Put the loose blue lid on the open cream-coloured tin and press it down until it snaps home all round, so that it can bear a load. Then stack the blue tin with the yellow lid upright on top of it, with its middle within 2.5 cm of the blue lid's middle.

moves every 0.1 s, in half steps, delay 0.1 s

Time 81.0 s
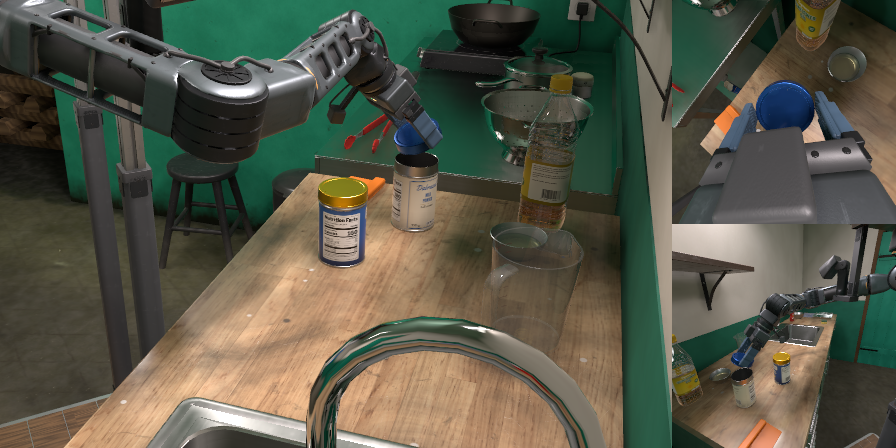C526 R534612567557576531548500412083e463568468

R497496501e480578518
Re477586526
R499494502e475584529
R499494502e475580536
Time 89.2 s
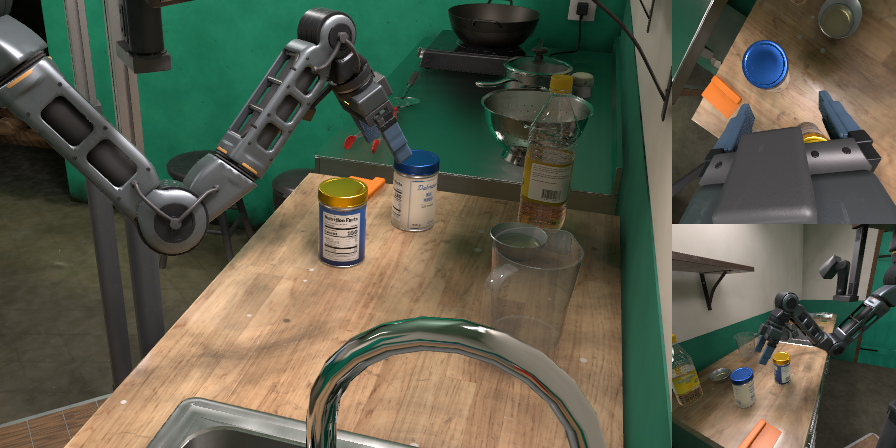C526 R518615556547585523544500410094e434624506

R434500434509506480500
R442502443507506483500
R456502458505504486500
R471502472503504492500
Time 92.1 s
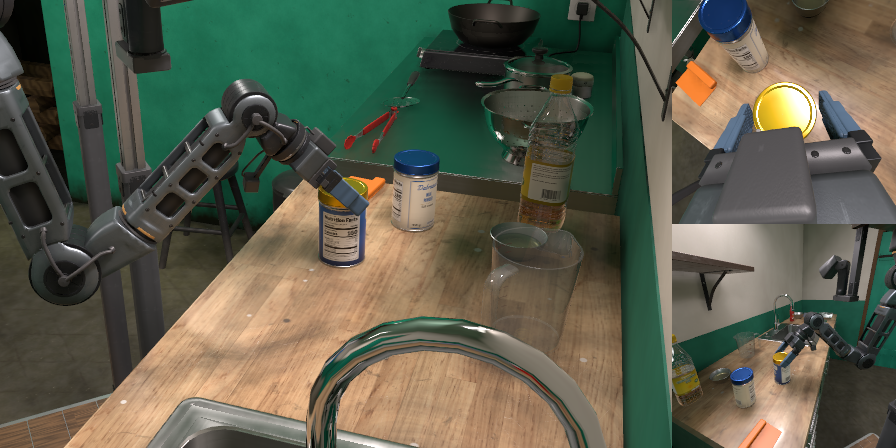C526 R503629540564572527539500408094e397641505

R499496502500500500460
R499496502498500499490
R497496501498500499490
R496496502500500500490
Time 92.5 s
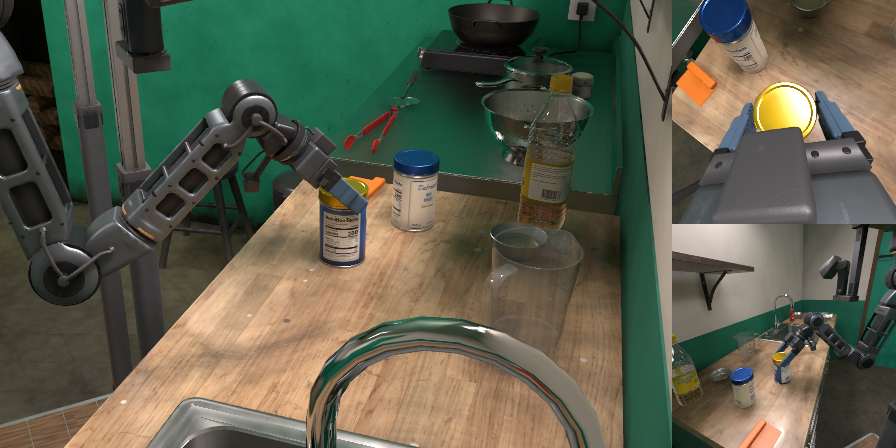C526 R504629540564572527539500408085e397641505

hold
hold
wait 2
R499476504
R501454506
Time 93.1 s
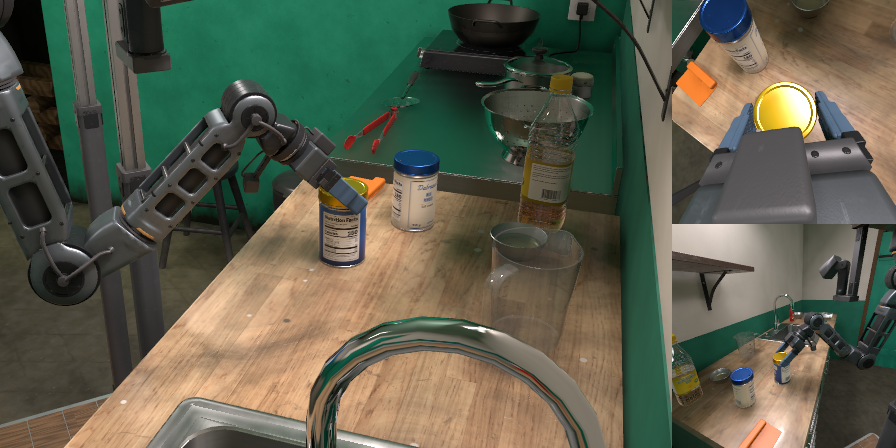C526 R503629540564572527538500408085e398641505

R504426508
R508408510
R513396516
R518396523
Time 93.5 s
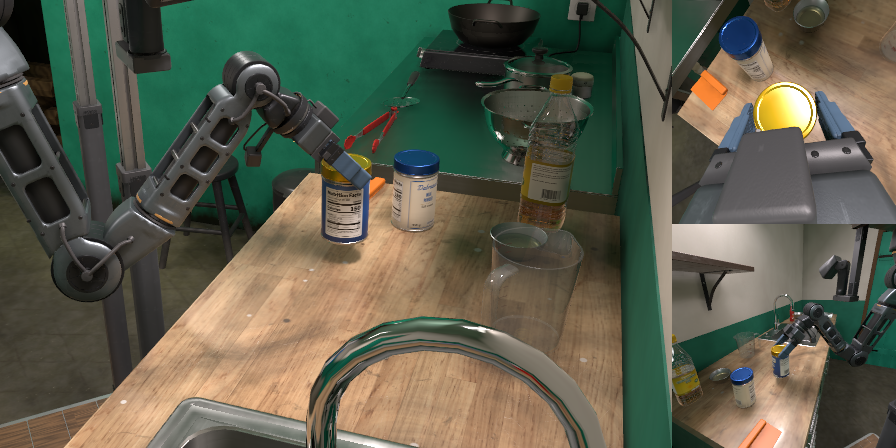C526 R505616541564572527538500408085e409638503

R526400533e601446505
R536406542
R548428557
R560450568
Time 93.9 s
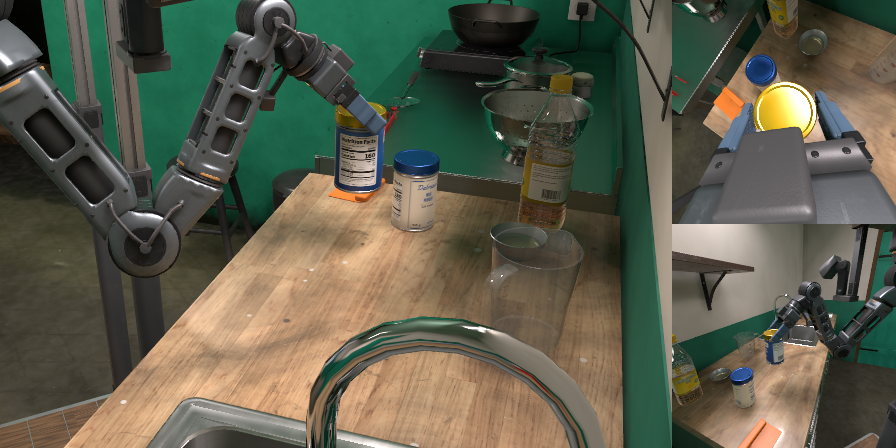C526 R513594549564572527538500408085e435623504

R568472574
R571486573
R567496568
R555500560
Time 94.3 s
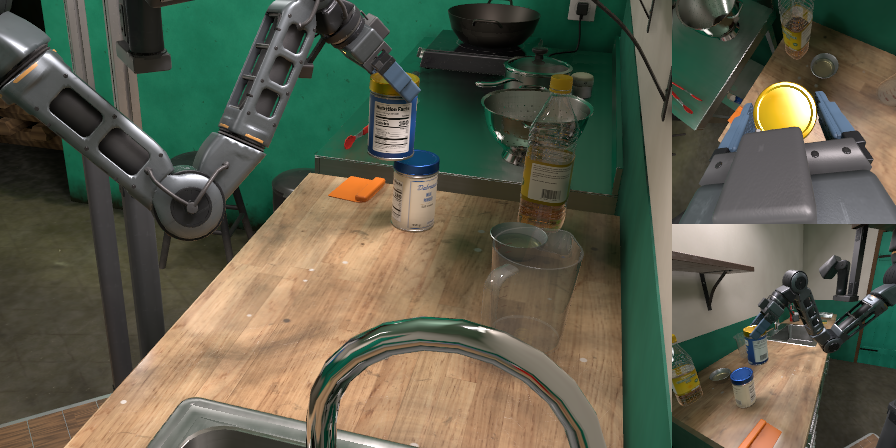C526 R526590562564572526538500408085e444615509

R540500545
R526500530
R513500514
hold
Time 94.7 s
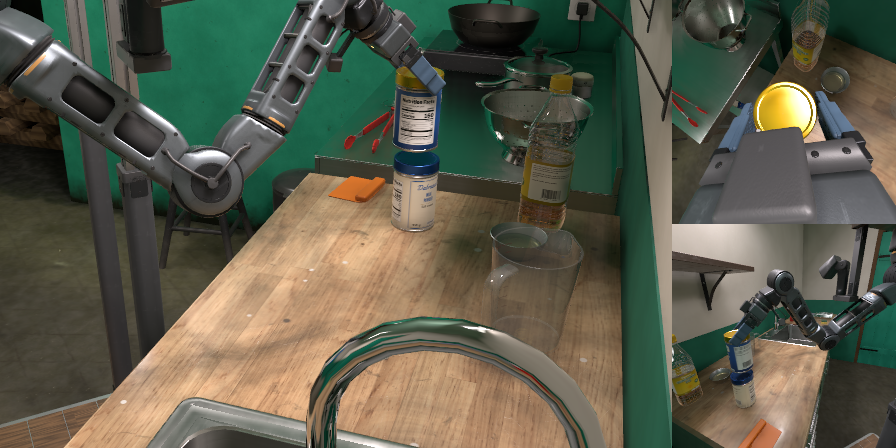C526 R536590572564572526538500408085e449610514

R497494501
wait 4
R496496499
hold
R496494499
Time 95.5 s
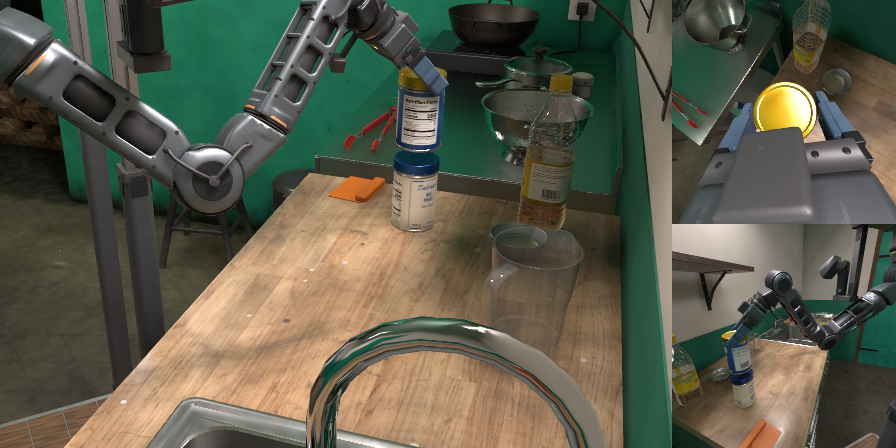C526 R536591572564572526538500408085e449610514

hold
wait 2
R497504501
R497512501
R496518502
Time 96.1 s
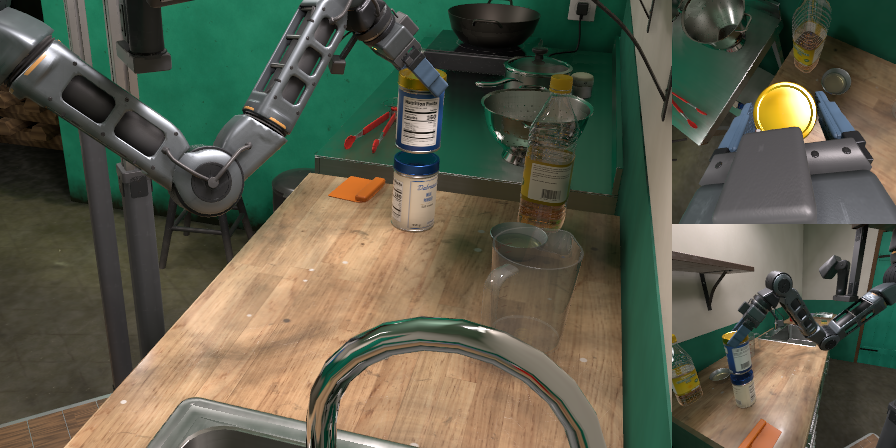C526 R536592572564572526538500408085e449610514

R494516501
R496516499
R497514501500500500510
R497508501
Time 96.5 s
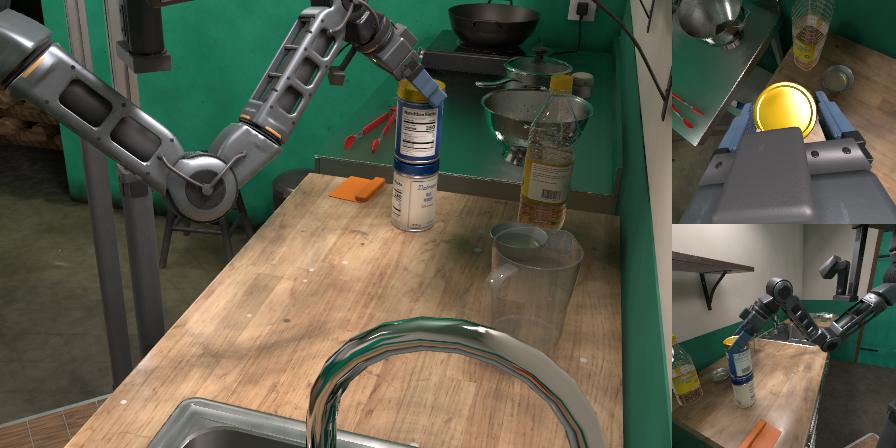C526 R536596572564572526538500408085e447612513

hold
hold
hold
hold
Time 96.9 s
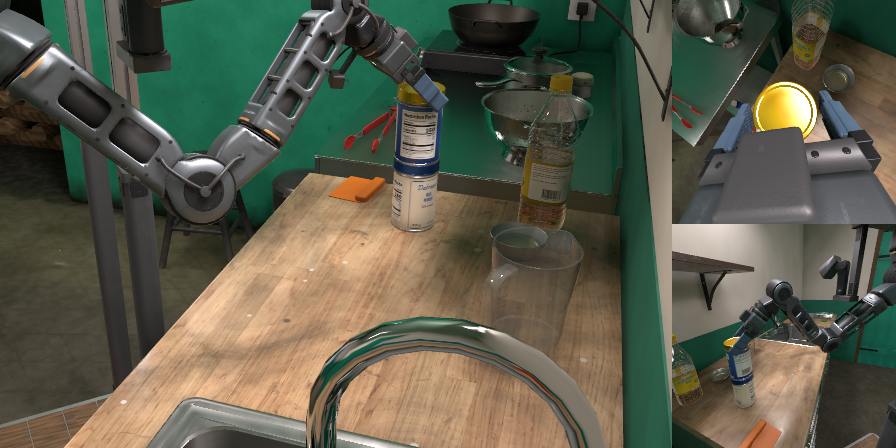C526 R536597572564572526538500408094e446613513

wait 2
R482488495
R463480487
R441470476
R429464473
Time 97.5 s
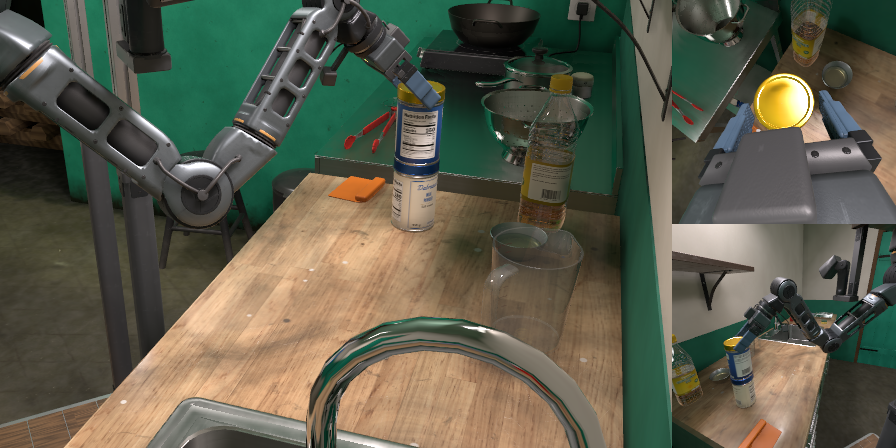C526 R531595570564572526538500408094e445614513

R421462470
R421462470
R433466473
R448474481
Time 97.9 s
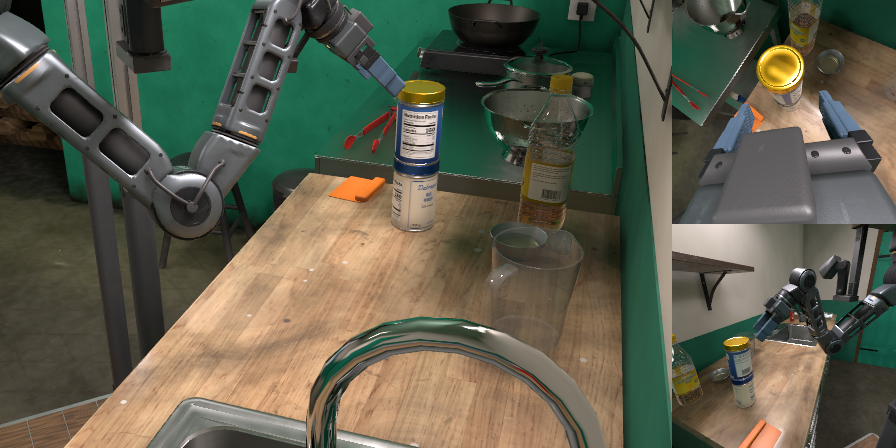C526 R516588564564572527538500408094e442617510

R471486489
hold
hold
R496494502
hold
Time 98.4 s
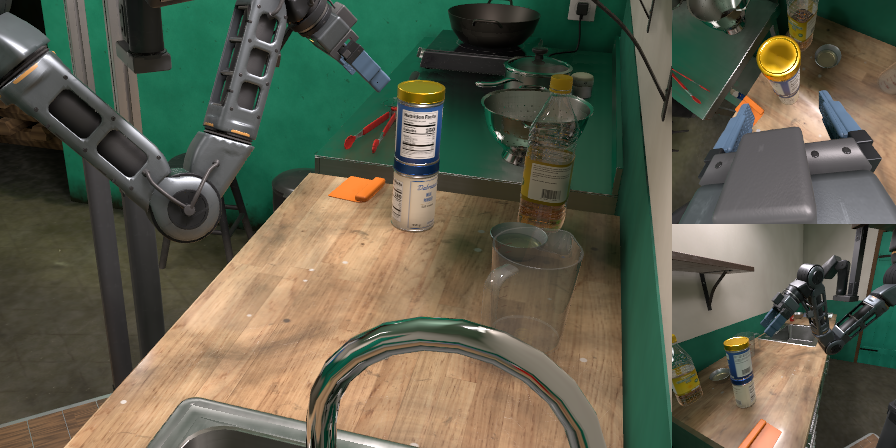C526 R511586562564572527538500408094e441618510

R496496502
hold
hold
hold
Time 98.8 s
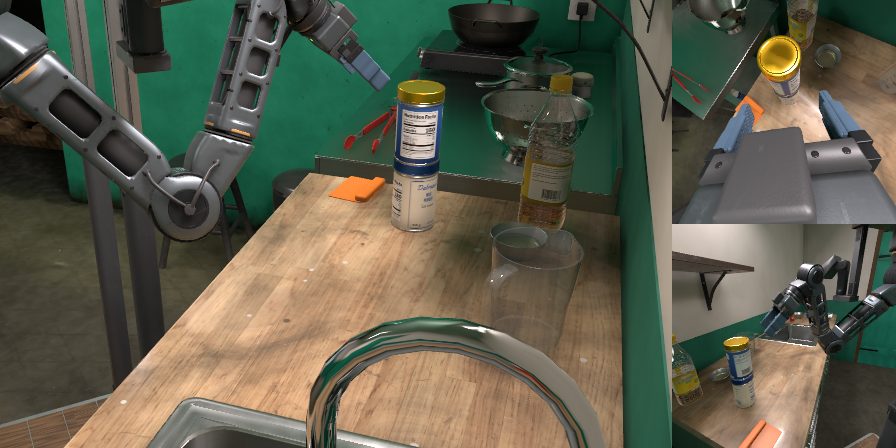C526 R511585562564572527538500408094e441618510

hold
hold
hold
hold
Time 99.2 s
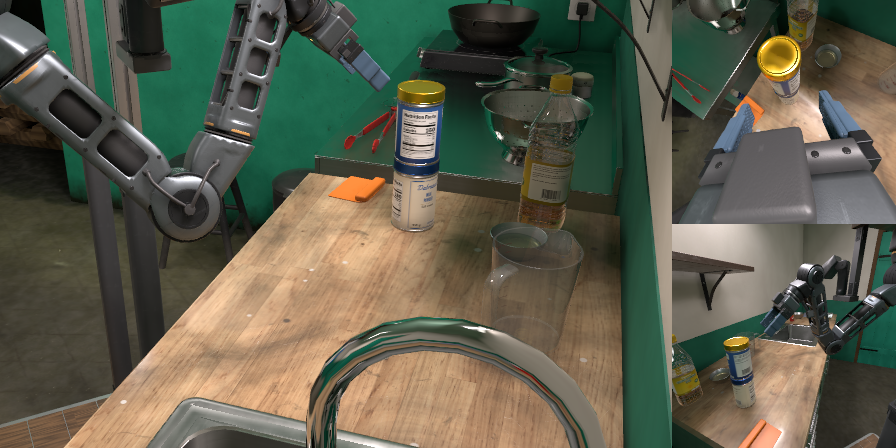C526 R511585562564572527538500408094e441618510

done
